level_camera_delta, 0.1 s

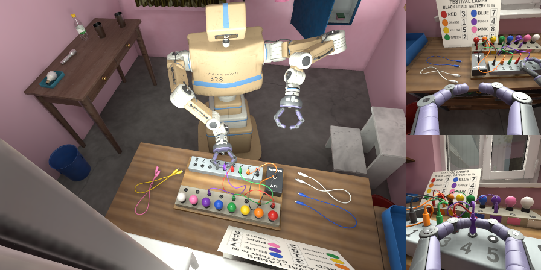R 1 972 538, 5 -7 -100, -100 3 -5, 5, tips 0 -11 130, 0 10 130. L 286 861 654, -20 55 -81, -97 0 24, 16, tips 0 17 130, 0 -16 130. Base. Camera 1048, -8 80 60, 99 10 0

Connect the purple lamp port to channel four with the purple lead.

R500509500501500500495t500514491i500478483 L500500500t500500500i500500500 B500500500
